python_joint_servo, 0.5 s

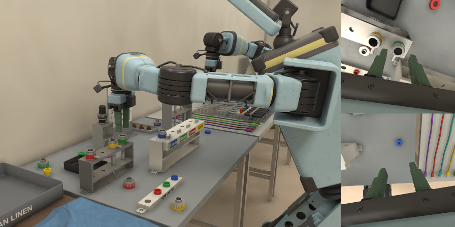R joints 135 64 -90 118 -75 100 -125, 423 -310 244, 0 0 -100, 0 -100 0, 44. L joints 121 31 -91 71 93 -93 40, 618 221 164, 0 0 -100, -1 -100 0, 42. Torso joints 405. Base. Camera 107 1190 501, 31 -91 -26, -94 -33 2
right.servo_j([2.353, 1.124, -1.574, 2.057, -1.314, 1.753, -2.184])
right.gripper.move(0.044)
left.servo_j([2.110, 0.535, -1.584, 1.238, 1.620, -1.616, 0.697])
left.gripper.move(0.042)
torso.move(0.405)
base.move(0.000, 0.000, 0.000)

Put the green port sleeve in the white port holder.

left.servo_j([2.039, 0.541, -1.592, 1.254, 1.576, -1.554, 0.705])
